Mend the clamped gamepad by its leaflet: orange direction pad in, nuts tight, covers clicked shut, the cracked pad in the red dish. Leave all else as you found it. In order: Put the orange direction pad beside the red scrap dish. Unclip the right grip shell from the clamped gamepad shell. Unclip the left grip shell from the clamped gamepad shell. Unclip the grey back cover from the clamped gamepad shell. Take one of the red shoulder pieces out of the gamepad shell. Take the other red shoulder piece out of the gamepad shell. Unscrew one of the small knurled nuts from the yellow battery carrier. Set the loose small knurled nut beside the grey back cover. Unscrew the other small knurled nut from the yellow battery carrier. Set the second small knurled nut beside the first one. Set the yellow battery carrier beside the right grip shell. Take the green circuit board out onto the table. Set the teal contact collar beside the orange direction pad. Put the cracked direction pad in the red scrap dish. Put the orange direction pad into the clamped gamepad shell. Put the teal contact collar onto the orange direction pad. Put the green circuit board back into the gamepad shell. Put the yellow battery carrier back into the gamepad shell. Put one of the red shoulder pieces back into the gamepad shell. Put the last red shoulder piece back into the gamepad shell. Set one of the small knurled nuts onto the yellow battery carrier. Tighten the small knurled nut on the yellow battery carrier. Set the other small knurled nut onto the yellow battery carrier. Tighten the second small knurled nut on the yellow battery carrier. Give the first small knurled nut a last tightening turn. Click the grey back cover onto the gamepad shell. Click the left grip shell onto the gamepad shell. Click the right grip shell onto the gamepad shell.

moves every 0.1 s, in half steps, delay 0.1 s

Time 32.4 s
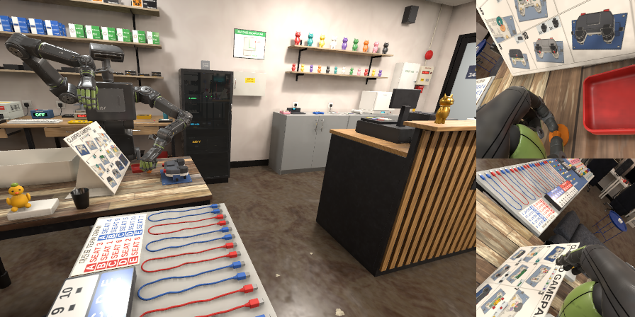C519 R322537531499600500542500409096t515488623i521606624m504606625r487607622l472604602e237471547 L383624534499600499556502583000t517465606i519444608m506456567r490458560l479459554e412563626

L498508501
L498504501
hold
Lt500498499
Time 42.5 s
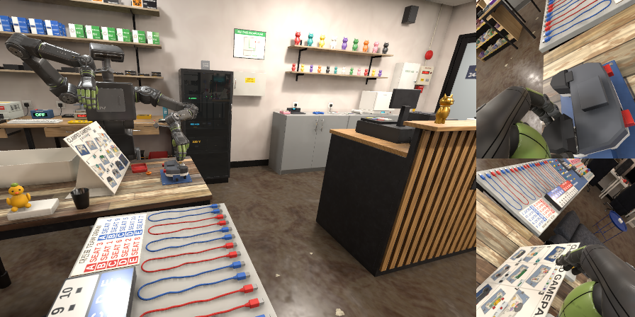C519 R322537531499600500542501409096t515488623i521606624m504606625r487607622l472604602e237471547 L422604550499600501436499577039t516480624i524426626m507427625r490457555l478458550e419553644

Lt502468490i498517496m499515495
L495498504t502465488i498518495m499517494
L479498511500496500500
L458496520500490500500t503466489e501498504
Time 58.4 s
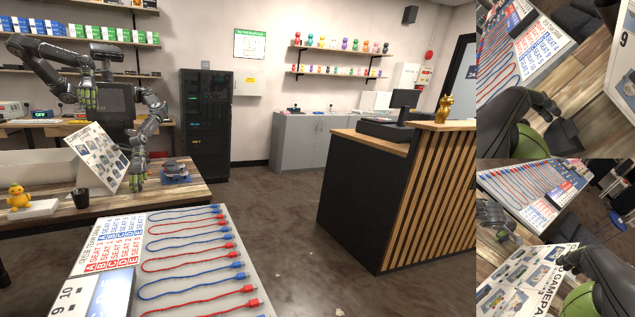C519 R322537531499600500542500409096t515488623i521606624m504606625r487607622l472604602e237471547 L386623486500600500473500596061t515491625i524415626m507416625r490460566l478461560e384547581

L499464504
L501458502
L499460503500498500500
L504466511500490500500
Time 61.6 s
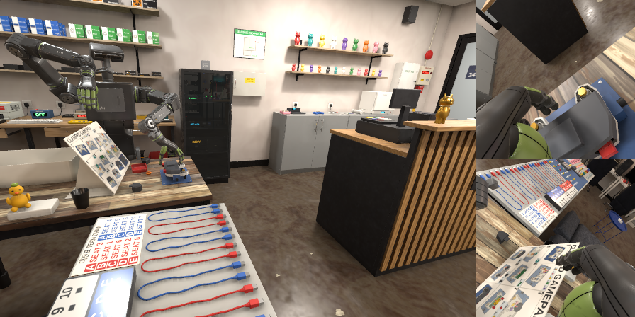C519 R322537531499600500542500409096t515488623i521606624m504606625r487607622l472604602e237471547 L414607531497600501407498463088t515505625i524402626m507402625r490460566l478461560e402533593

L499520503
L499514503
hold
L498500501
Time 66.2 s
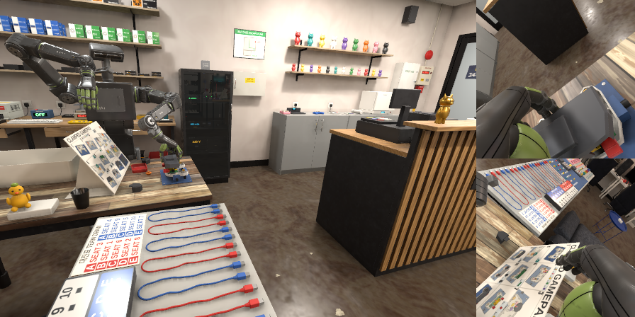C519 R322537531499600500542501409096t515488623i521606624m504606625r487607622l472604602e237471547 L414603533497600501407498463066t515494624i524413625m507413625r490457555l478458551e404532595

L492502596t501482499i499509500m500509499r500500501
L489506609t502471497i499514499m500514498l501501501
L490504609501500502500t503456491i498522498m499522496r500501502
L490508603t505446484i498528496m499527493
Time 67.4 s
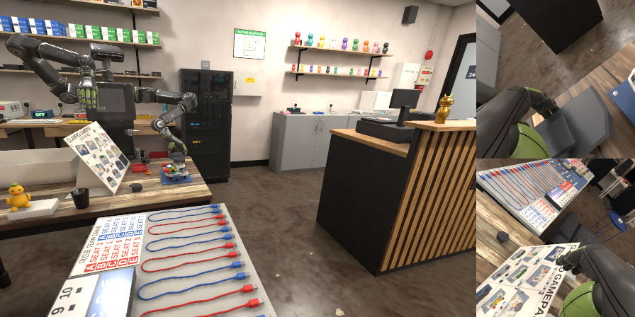C519 R322537531499600500542500409096t515488623i521606624m504606625r487607622l472604602e237471547 L409616582497600501407498463066t515494624i524413625m507413625r490457556l478459551e421534630

L496524501t501482499
L496510501t501471497i499513500m500514498r500501501l501501501e497502491
L498502501t500485500i500507500m500507499r500500501l500500501e497498492
Lt500500501i500500499m500500501r500499500l500499500e499500498
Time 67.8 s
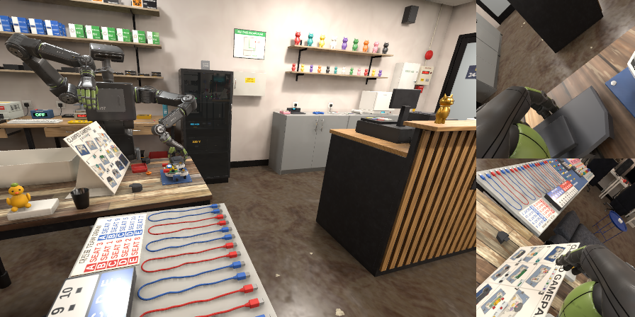C519 R322537531499600500542500409096t515488623i521606624m504606625r487607622l472604602e237471547 L409622583497600502407498463067t515495624i524413625m506413625r490457556l478458550e420536628

Lt500502500i500498500m500498500r500499499l500499499
Lt500504500i500495500m500495500
Lt500509499i500489500m500489499r500502502l500501501
Lt500510500m500490500r500501503l501502504
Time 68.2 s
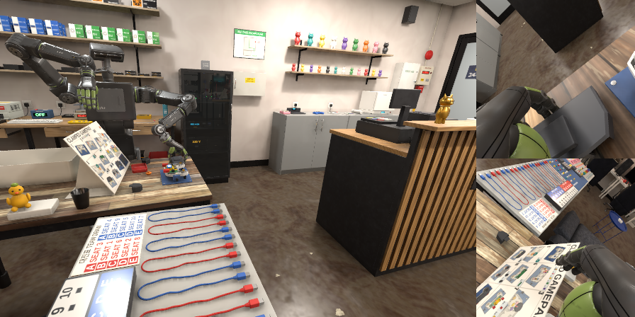C519 R322537531499600500542501409096t515488623i521606624m504606625r487607622l472604602e237471547 L409623583497600502407498463072t515498624i524411625m506411626r490456556l478457550e420536628

Lt500506500i500494500r500502506l501503506
Lt500501500m500498500r500501503l501502506
Lt500498500r500503504
Lr500502504l500500503
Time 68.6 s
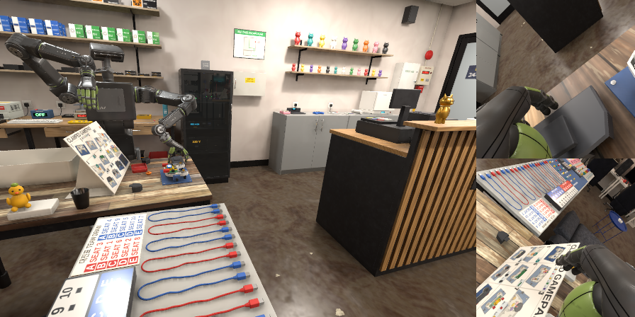C519 R322537531499600500542500409096t515488623i521606624m504606625r487607622l472604602e237471547 L409623583497600502407498463090t515506624i524401625m506401626r490458561l478460556e420536628

hold
hold
L498478501r500500502l501500501
L498460501r500499501
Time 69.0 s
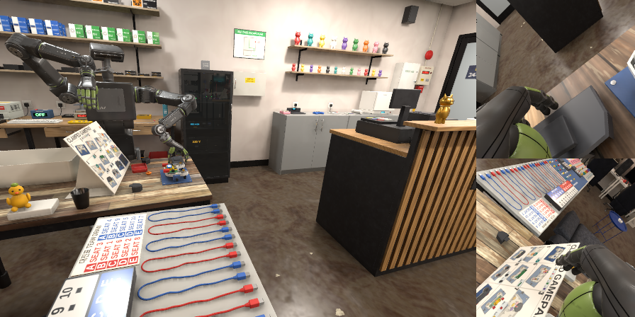C519 R322537531499600500542500409096t515488623i521606624m504606625r487607622l472604602e237471547 L409623583497600502407498463089t515505624i524401625m506401625r490460565l478460559e420536628

L498454501r500499501
L497458503
L499472503l500501500
hold
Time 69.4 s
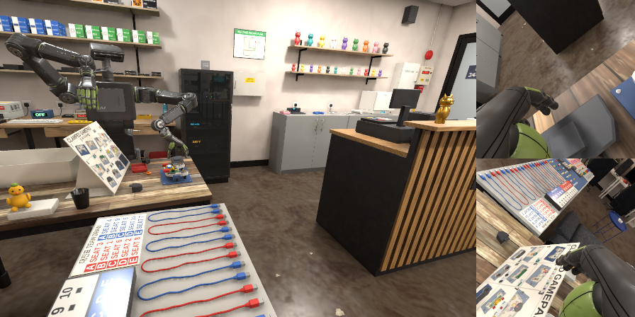C519 R322537531499600500542500409096t515488623i521606624m504606625r487607622l472604602e237471547 L409614583497600501407498463089t515505624i524401625m506401625r490460566l479460559e421533631

hold
hold
Li499500500m500501500
Lt500502500i497498500m499514498
Lt500504499i495495499m499541483
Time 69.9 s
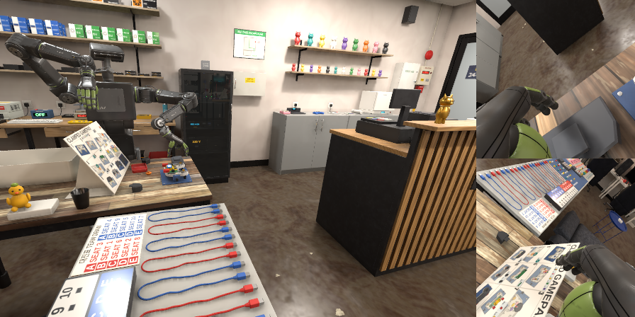C519 R322537531499600500542501409096t515488623i521606624m504606625r487607622l472604602e237471547 L409613583497600501407498463089t515505624i524401625m506401625r490460566l479461559e421533631

Lt500506499i493494499m499548464
Lt500505499m501538454
Li498498499m500516467
Li498499500m501505484
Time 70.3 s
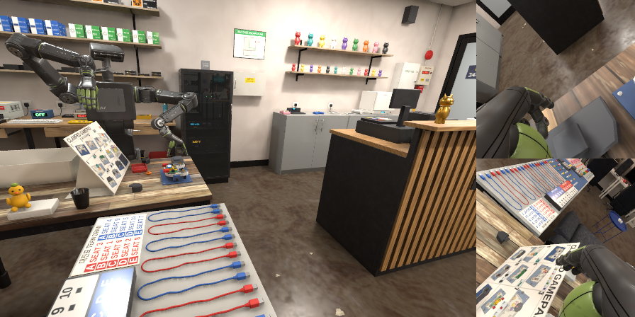C519 R322537531499600500542500409096t515488623i521606624m504606625r487607622l472604602e237471547 L409613583497600502407498463073t515511623i517395624m505452591r490460566l479461559e421533631

Lm500501495
hold
hold
L497496499t500499500i500502501
L497490491500508500500t500489501i500518502
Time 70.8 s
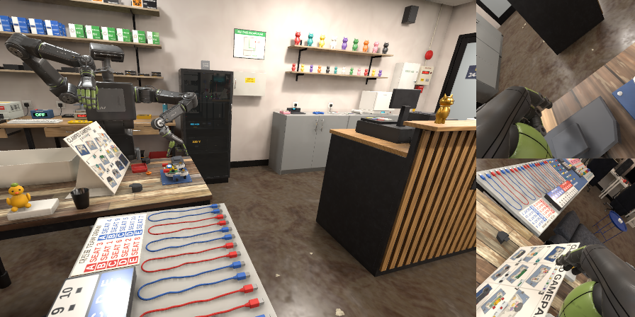C519 R322537531499600500542500409096t515488623i521606624m504606625r487607622l472604602e237471547 L409613583497600502407498463072t515512623i515394623m506457575r490460566l479461559e421533631

L494482483500520500500t500487501
L493482473500530500500t500486501e500484494
L492486465500538500500t500488500i500510499e499484490
L491490461500542500500t500487500i500511500
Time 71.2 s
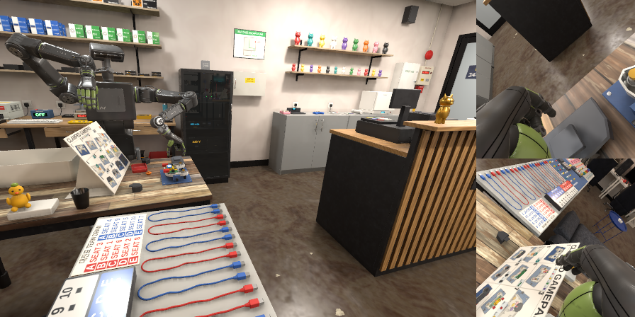C519 R322537531499600500542500409096t515488623i521606624m504606625r487607622l472604602e237471547 L409611579497600502403498475050t515499624i515412626m506457575r490460566l479461559e421531631

L491492461498542501500t500487500i500512500
L491492461497542499500t500488500i500512500
L493492460497542499500t500490500i500505500
L491492461500542500500t500493500i500505500
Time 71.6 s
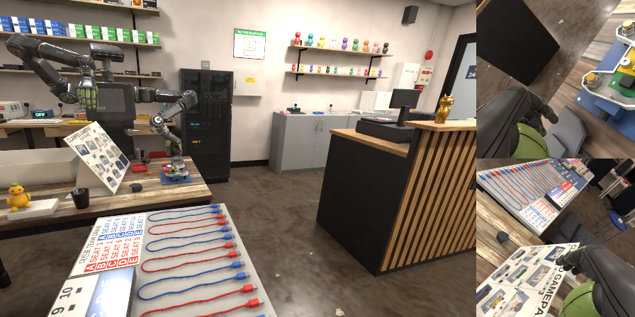C519 R322537531499600500542500409096t515488623i521606624m504606625r487607622l472604602e237471547 L408610570498600502400497506029t515484625i515425625m506457575r490460566l479461559e421529629

L491492461500540500500t501491498i501513497m500500498r500500499l500500499e499488496
L491492461498540501500t500498500i500503500m501500500r499500500l500499500e499488496
L493490460498542501500t501486497i501514497m500500499r500500499l500499499
L493492460499542498500t499502501i499495501m500500501r500500501l500500501
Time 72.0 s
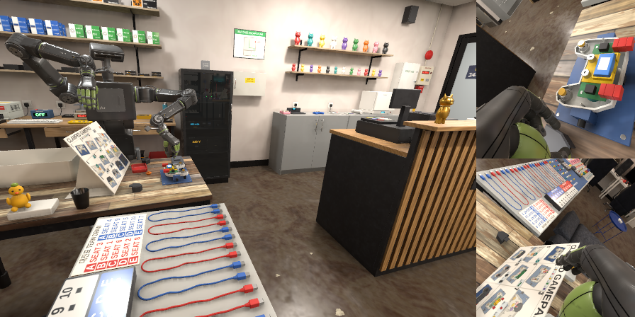C519 R322537531499600500542500409096t515488623i521606624m504606625r487607622l472604602e237471547 L406609561498600502407497537014t515475624i516435624m506457573r490460565l479461559e420527629

L491492461499542498500t500503501
L491492461498542501500
L493490462498542501500
L492490463498540501500e499488496
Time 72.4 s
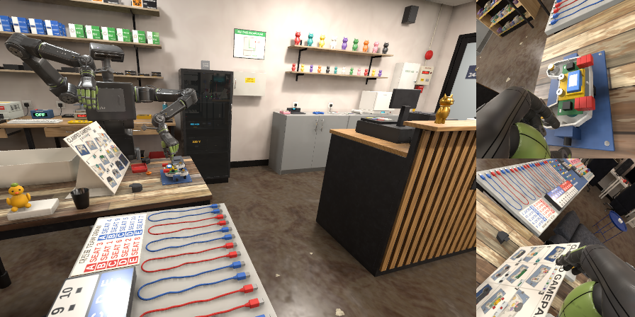C519 R322537531499600500542500409096t515488623i521606624m504606625r487607622l472604602e237471547 L405607553499600503423498564017t515475625i515431625m506457574r490460566l478461560e420527629

L491492461498540501500
L491494461500542500500
L492496463500540500500
L494500470498532501500
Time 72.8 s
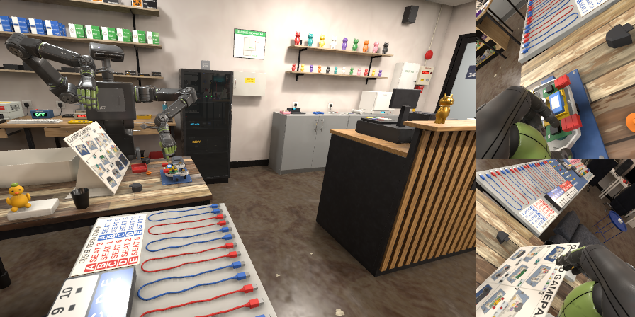C519 R322537531499600500542500409096t515488623i521606624m504606625r487607622l472604602e237471547 L404606544499600502447498585018t515476625i515430625m506457574r490460566l478461560e420525627

L495506480497524499500
L495506491499514498500
L497500497500504500500
hold
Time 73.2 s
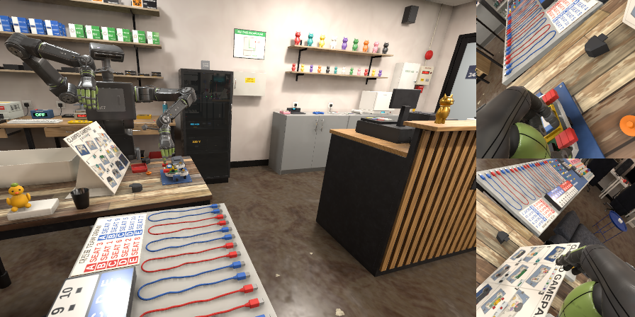C519 R322537531499600500542501409096t515488623i521606624m504606625r487607622l472604602e237471547 L403607539500600502464499593018t515476625i515430625m506457574r490460566l478461560e419525625

hold
L496502499498498501500
L495508497
L496512499500498500500
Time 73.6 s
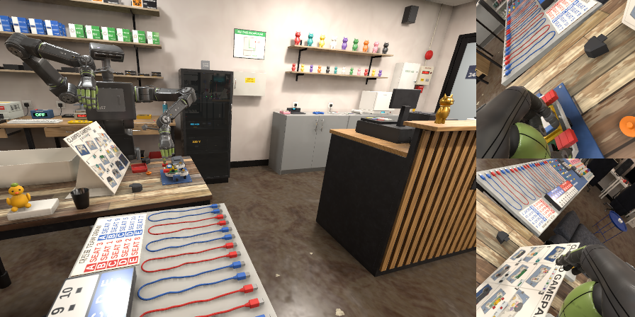C519 R322537531499600500542500409096t515488623i521606624m504606625r487607622l472604602e237471547 L403608538499600501463499593018t515476625i515430625m506457574r490460566l478461560e419525625

L496512501
L498510501
L498508501
L498506501
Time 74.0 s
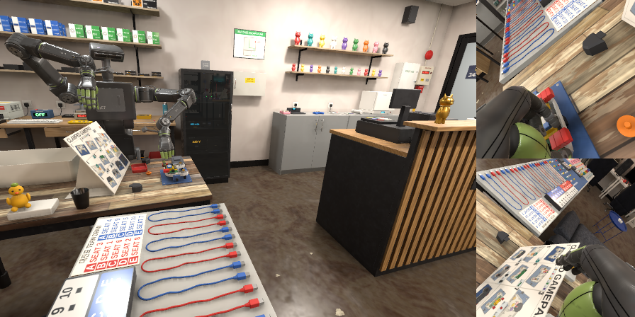C519 R322537531499600500542500409096t515488623i521606624m504606625r487607622l472604602e237471547 L403611538499600501462499593018t515476625i515430625m506457574r490460566l478461560e419527624

L498504501
hold
hold
Lt500493500i500505501
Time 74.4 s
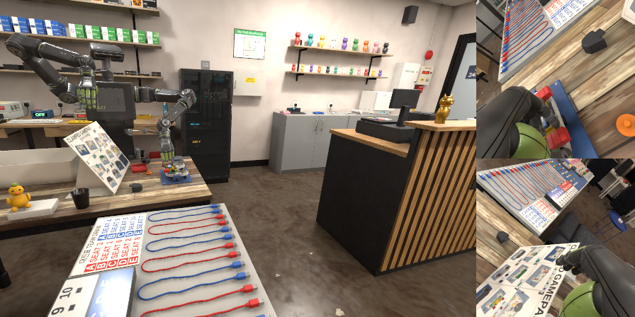C519 R322537531499600500542500409096t515488623i521606624m504606625r487607622l472604602e237471547 L403612538499600501462499593018t515476625i515430625m506457574r490460566l478461560e419528623

Li501510501
Li500505500
Li500504499
Lt500495499i500506498m500500499r500500499l501500499
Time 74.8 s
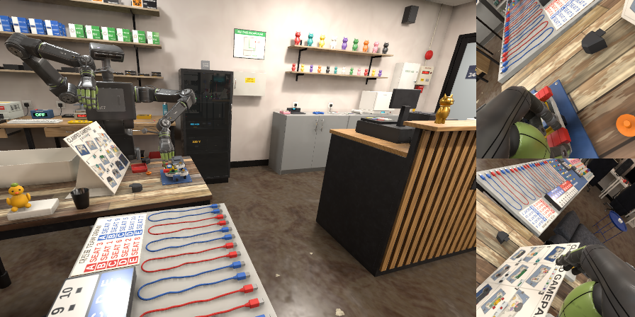C519 R322537531499600500542500409096t515488623i521606624m504606625r487607622l472604602e237471547 L403612538499600501462499593008t515470625i516437626m506457574r490460566l478461560e419528623

L496498501t501490497i502512497m500500497r500500497l501500497
Lt501485495i502516495
L496494501m500500497r500500497l501500497
L498490501m500500497r500500497l501500497
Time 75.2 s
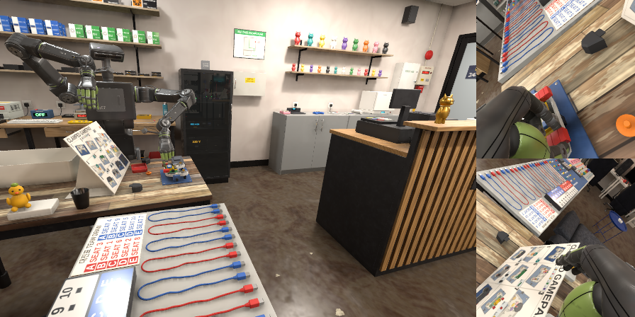C519 R322537531499600500542500409096t515488623i521606624m504606625r487607622l472604602e237471547 L403612538499600501462499593005t515467624i515439625m506457572r490460564l479461557e419528623

L499486503m500500497r500500497
Re502502499 L499484503t501487496m500500497r500500497l500500498e500488500
L498482501m500500497r500500497l500500498e501488502
L497482499e500492500
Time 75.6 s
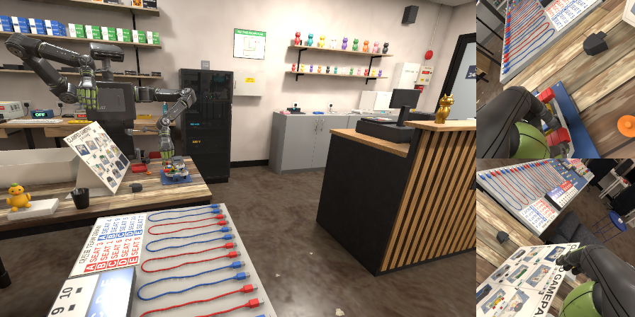C519 R322537531499600500542500409096t515488623i521606624m504606625r487607622l472604602e237471547 L403610538499600501463499593005t515468624i515439625m506456568r490460560l479461554e419526624

Lm500500497r500499497l500499498e501494502
hold
Lm500500497
hold
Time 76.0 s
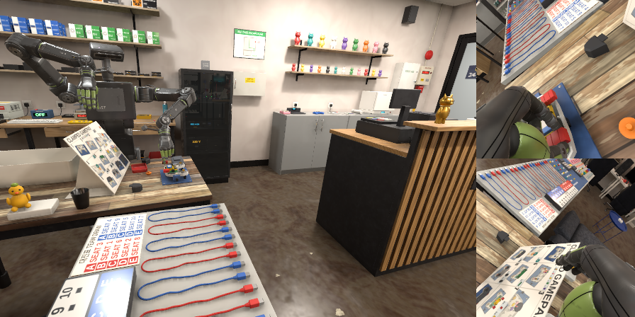C519 R322537531499600500542501409096t515488623i521606624m504606625r487607622l472604602e237471546 L403608538499600501463499593005t515468624i515439625m506456565r491459557l479460552e419525624

L498494501m500499498r499499499l500499499
L499486492
L501476478
L504480454499498498500r500498499l500499500
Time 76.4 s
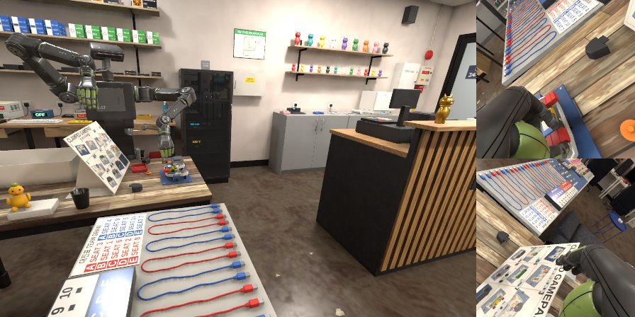C519 R322537531499600500542500409096t515488623i521606624m504606625r487607622l472604602e237470546 L403607537499600501462499593006t515468624i515439625m506455563r490459556l478459551e419525624

L506490430
L508498411e465498421
Re501504502 L513502401
L512504403499498498500
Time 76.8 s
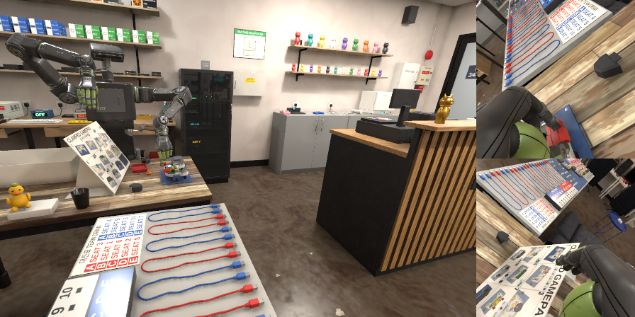C519 R322537531499600500542501409096t515488623i521606624m504606625r487607622l472604602e237471547 L405606520499600501462499592006t515468624i515439625m506455563r490457556l478458551e415524612

L508508413
L507520428499498498500
L508524436
L506530449
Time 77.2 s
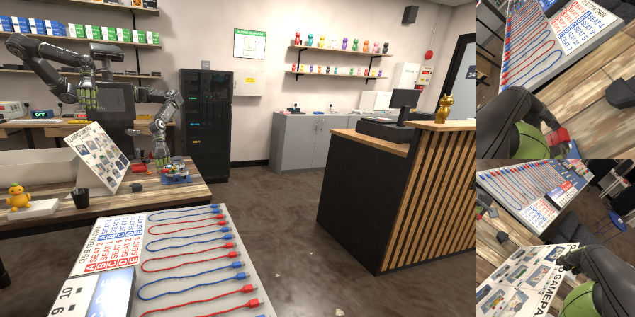C519 R322537531499600500542500409096t515488623i521606624m504606625r487607622l472604602e237471547 L408609502500600501461499592006t515468624i515439625m506455563r490457556l478458551e404528596

L504536463499498498500
L502544474
L501548483
L502544493
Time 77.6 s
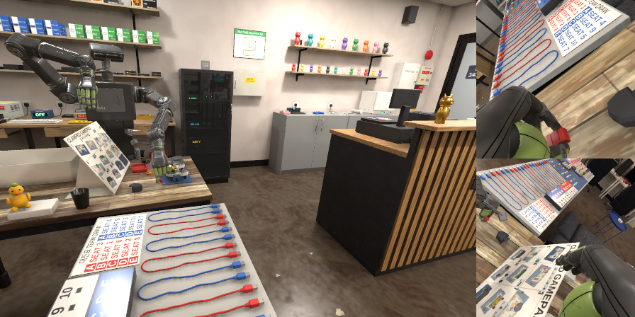C519 R322537531499600500542500409096t515488623i521606624m504606625r487607622l472604602e237471547 L409618494500600502460499592006t515468624i515439625m506455563r490457556l478458551e395539587

L500532500
L499516503
L499504503t501491497i502511496
Lt500497499i500504499
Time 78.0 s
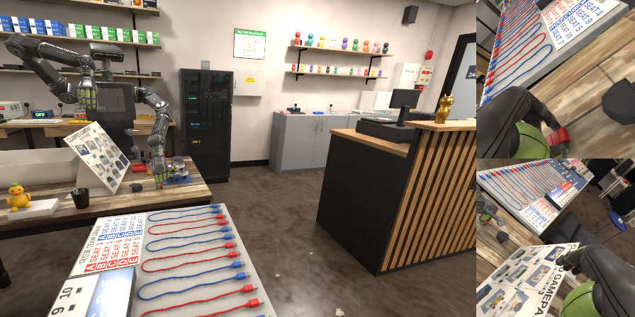C519 R322537531499600500542500409096t515488623i521606624m504606625r487607622l472604602e237471547 L409624494500600501460499592006t515468624i515439625m506455563r490457556l478458551e391545585

Lt500501500i500499500
Lt500502500i500496500
Lt500504500i500495500
Lt500508500i500492500m500502503r500502504l501502502
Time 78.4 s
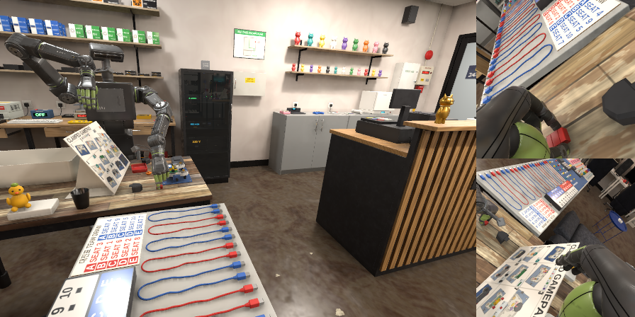C519 R322537531499600500542500409096t515488623i521606624m504606625r487607622l472604602e237471547 L410624493501600501460499592010t515470624i515436625m506455563r490457556l478458551e391545585

Lt500506500m500501507l500501503
L499498503i500496500m500501509r500502507l501502506
L499496503i500499500r500500504l500501504
L497488503m500500502r500500502
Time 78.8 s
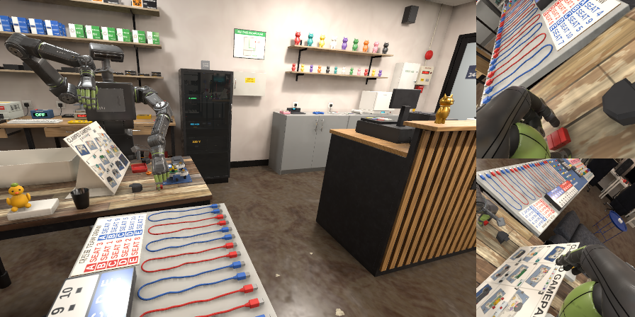C519 R322537531499600500542500409096t515488623i521606624m504606625r487607622l472604602e237471547 L410624493501600501460499591018t515476624i515429625m506457571r490459561l478460556e390545585

L499480503m500500502r500500502l500500502
L499472503m500500502
L499472504r500500502
L499480504r500500502l501500501
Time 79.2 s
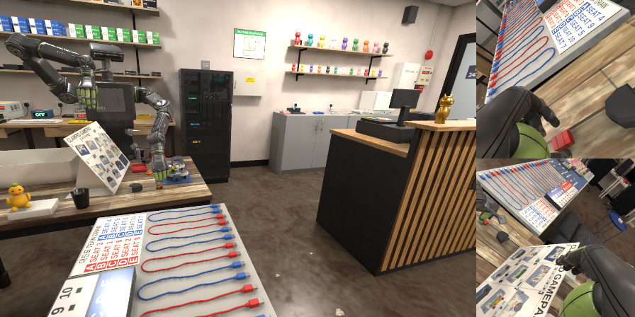C519 R322537531499600500542500409096t515488623i521606624m504606625r487607622l472604602e237471547 L409620493501600501460499592019t515477624i515429625m506457573r490459564l478461558e392543586

hold
Ll500500501
Lr500501501l500500501
L497494503
L498482507
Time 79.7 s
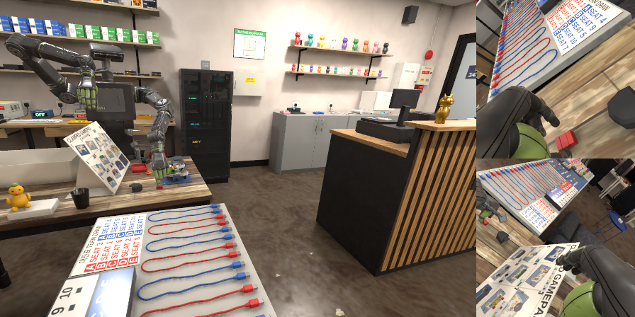C519 R322537531499600500542500409096t515488623i521606624m504606625r487607622l472604602e237471547 L409619494500600501460499592019t515477624i515429625m506457574r490460566l479461559e393542586

L501468516e521470512
L503462533e536456526
L501462548498502501500e548452541
L503462566499504503500
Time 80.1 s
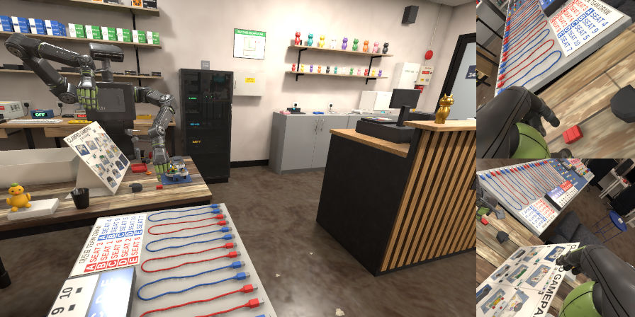C519 R322537531499600500542501409096t515488623i521606624m504606625r487607622l472604602e237471547 L410613498501600501460500592019t515477624i515429625m506457574r490460566l479461560e398535589

L505462578501504502500
L504468575
L502478561501502502500
L501498542
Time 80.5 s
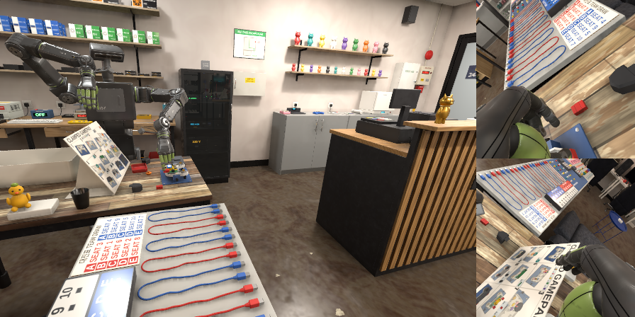C519 R322537531499600500542500409096t515488623i521606624m504606625r487607622l472604602e237471547 L411605513500600500462500592019t515477624i515429625m506457574r490460566l479461560e410526603

L500510525
L498510511
hold
hold
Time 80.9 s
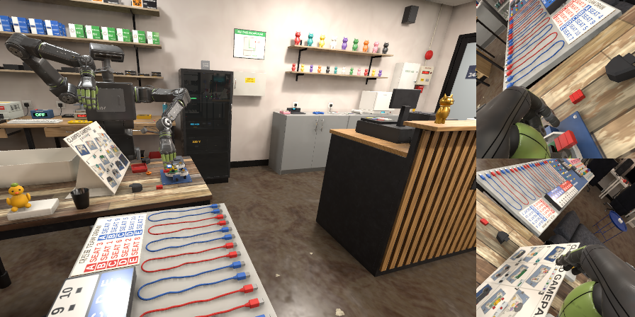C519 R322537531499600500542501409096t515488623i521606624m504606625r487607622l472604602e237471547 L411607518499600500462499593019t515477624i515429625m506457574r490460566l479461560e413526609

hold
L499502503500502500500
L499508503
L499512503
L498512501
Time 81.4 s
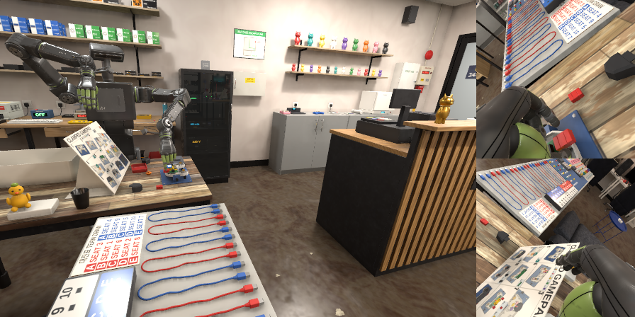C519 R322537531499600500542500409096t515488623i521606624m504606625r487607622l472604602e237471547 L411609518499600501463499593019t515477624i515429625m506457574r490460566l479461560e413527609

L498510501
L498510501e495502491
L498506501
L498504501
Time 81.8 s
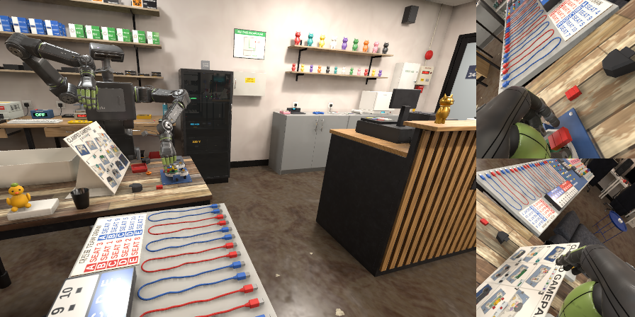C519 R322537531499600500542500409096t515488623i521606624m504606625r487607622l472604602e237471547 L411611518499600501463499593019t515477624i515429625m506457574r490460566l479461560e412528608

hold
hold
Lt499495500i499506500
Lt500499500i500502500
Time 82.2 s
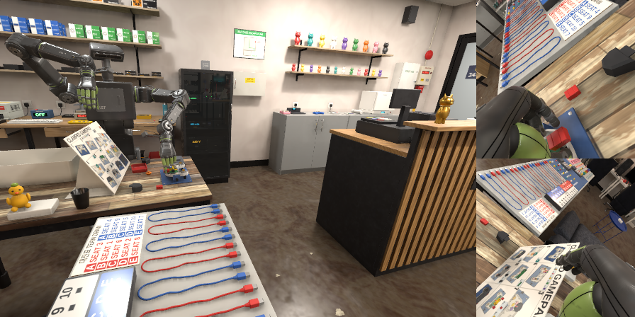C519 R322537531499600500542501409096t515488623i521606624m504606625r487607622l472604602e237470547 L411612518499600501463499593019t516477624i515429625m506457574r490460566l479461560e412528607

Lt500494499i501506499m500499499r500500499l500500499
Lt500489497i501511497m500500497r500500497l500500497
Lt501485496i502514496m500500497l501500497
Lt500489497m500500497r500500497
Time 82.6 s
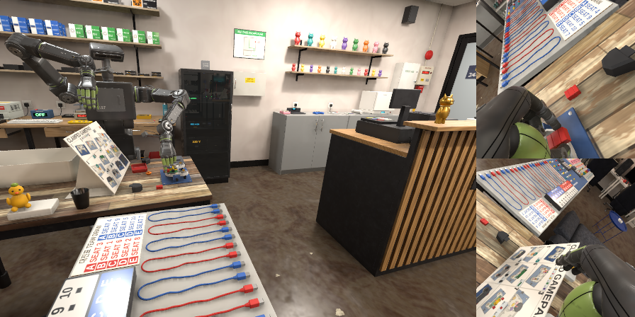C519 R322537531499600500542500409096t515488623i521606624m504606625r487607622l472604602e237470547 L411612518499600501463499593007t516469623i516438624m507457572r490460564l478461558e412528607

Lt500496500i501505499m500500497r500500497l501499498
Lm500500497r500500497l501500498
Lt500495499i500506499m500500497r500500497l500500498
L498494501t500493498i500507498m500500497r500500497l500500498
